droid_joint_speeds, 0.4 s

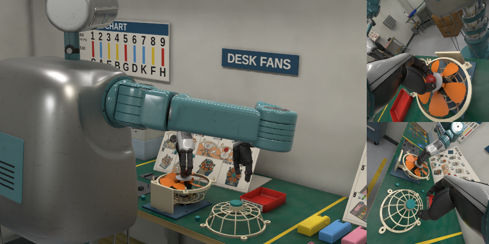R joints 82 64 -86 106 96 -49 -25, 472 -237 967, 0 0 -100, 48 88 0, 31, tips 15 15 124, 15 79 126, 6 44 74. L joints 81 10 -88 55 115 -76 -86, 491 9 914, 0 1 -100, 57 82 1, 19, tips 15 -30 124, 24 -65 125, 6 -63 125. Torso joints 333. Base. Camera -754 -1112 1478, 72 65 -23, 67 -74 1

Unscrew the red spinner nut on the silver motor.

[0.00, 0.00, 0.00, 0.00, 0.01, 0.00, -0.01, 0.68, 0.000, 0.000, 0.000, 0.000, 0.000, 0.000, 0.000, 0.000, 0.000, 0.25, 0.54, -0.50, 1.15, -0.71, 1.34, 2.33, 0.96, 0.000, 0.000, 0.000, 0.000, 0.003, -0.002, 0.000, 0.000, 0.000, -0.002, 0.000, 0.000, 0.000]
